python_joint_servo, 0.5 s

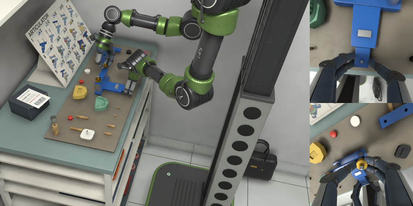R joints -2 6 87 36 -79 110, 528 -145 963, -1 -1 -100, -36 -93 2, 16, tips 0 -18 144, 12 15 145, -12 16 145. L joints -43 -1 83 28 -49 116, 394 -95 889, 21 1 -98, 1 -100 -1, 28, tips 0 23 145, 12 -21 146, -12 -22 146. Torso joints 831. Base. Camera 102 1089 1947, 10 -72 -68, -97 -21 8
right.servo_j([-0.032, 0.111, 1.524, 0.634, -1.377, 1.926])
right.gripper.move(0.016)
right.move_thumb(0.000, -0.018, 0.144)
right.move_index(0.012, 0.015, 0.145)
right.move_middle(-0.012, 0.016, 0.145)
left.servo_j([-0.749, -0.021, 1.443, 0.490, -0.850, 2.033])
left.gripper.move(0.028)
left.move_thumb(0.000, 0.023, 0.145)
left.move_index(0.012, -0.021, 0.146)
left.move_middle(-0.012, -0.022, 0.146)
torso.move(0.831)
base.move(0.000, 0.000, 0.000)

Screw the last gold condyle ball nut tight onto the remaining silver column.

right.servo_j([-0.120, 0.014, 1.637, 0.255, -0.998, 2.733])
right.gripper.move(0.018)
right.move_thumb(0.000, -0.020, 0.144)
right.move_index(0.012, 0.016, 0.145)
right.move_middle(-0.012, 0.017, 0.146)
left.servo_j([-0.748, -0.022, 1.441, 0.494, -0.845, 2.029])
left.gripper.move(0.013)
left.move_thumb(0.000, -0.001, 0.135)
left.move_index(0.012, 0.000, 0.137)
left.move_middle(-0.012, 0.000, 0.138)
